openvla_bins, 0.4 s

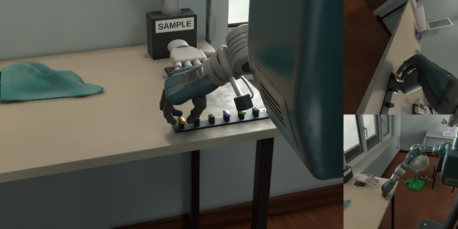R 16 7 1083, -11 57 82, -99 1 -14, 13, tips 18 24 125, 21 58 125, 5 46 118, -9 33 67, -20 34 60. Base. Camera 534, -2 -89 -46

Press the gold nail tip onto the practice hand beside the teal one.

128 129 128 128 128 128 36 128 128 128 128 128 128 128 128 128 128 128 128 128 128 128 128 128 128
